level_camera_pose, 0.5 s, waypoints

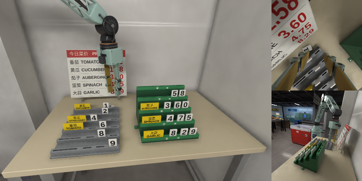R -125 324 715, 4 100 4, 73 0 -68, 59. Base. Camera 456, 1 41 91, 100 -1 0
R469581429504600504573500432059 B500500500

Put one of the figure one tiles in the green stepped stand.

R459601439501600507599500484059
